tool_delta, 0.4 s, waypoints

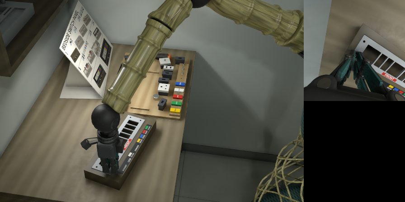R -139 1017 831, -1 100 0, 14 0 99, 8. Base. Camera 1868, 0 65 76, 100 0 0

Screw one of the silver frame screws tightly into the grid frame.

R500500506500500500492 B500500500
